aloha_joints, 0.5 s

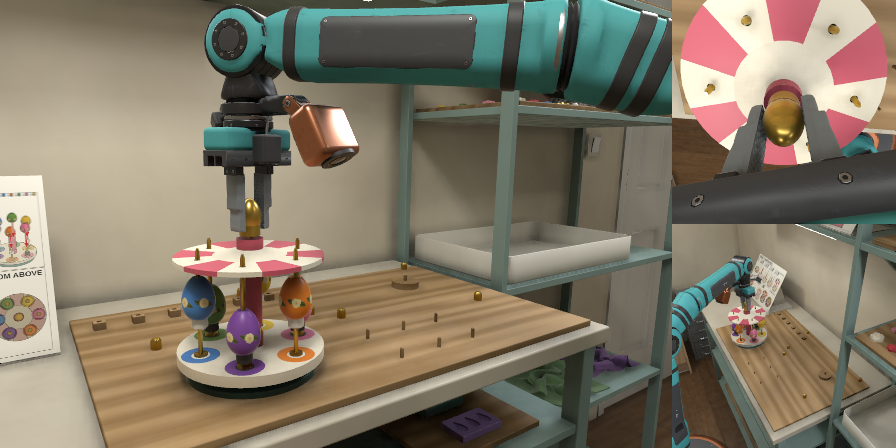R joints -58 5 81 0 93 -160, 400 551 219, 0 0 -100, 62 -79 0, 31. Base. Camera -261 583 318, 96 -22 -16, -22 -98 1
[-1.018, 0.092, 1.420, 0.004, 1.627, -2.791, 0.28, 0.000, 0.000, 0.000]

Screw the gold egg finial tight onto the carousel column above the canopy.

[-1.018, 0.091, 1.421, 0.002, 1.624, -1.642, 0.25, 0.000, 0.000, 0.000]
